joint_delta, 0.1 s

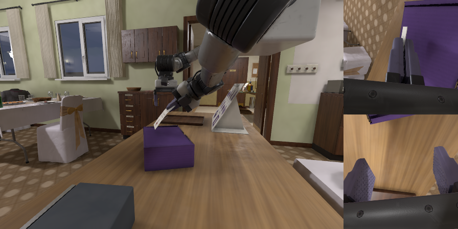R joints 64 16 -93 101 63 -85 -19, 415 15 177, 0 0 -100, 96 27 0, 80. L joints 48 48 -105 130 -21 -68 24, 379 130 177, 78 -29 -55, -61 -18 -77, 0. Torso joints 459. Base. Camera 309 745 262, 11 -98 -18, -99 -11 0

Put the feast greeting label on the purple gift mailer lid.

L500500501500502500501499 B500500500
